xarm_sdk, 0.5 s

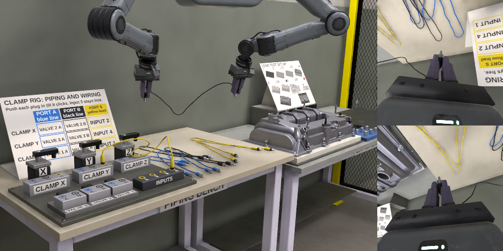R 208 -206 254, 36 4 -93, -10 99 0, 12. L 208 206 255, 36 -4 -93, 11 99 0, 12. Base. Camera -1501 720 537, 90 -37 -22, -38 -93 2
right.set_servo_cartesian([207.9, -206.3, 254.3, -180.0, 21.0, -174.0])
right.set_gripper_position(109)
left.set_servo_cartesian([208.2, 206.2, 254.7, 179.9, 20.9, 173.7])
left.set_gripper_position(112)
base.move(0.0, 0.0, 0.0)

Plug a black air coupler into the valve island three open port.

right.set_servo_cartesian([207.4, -205.7, 254.2, -180.0, 21.0, -174.0])
right.set_gripper_position(0)
left.set_servo_cartesian([207.8, 206.4, 254.7, 179.9, 20.9, 173.7])
left.set_gripper_position(2)
base.move(-39.7, 42.6, 2.5)
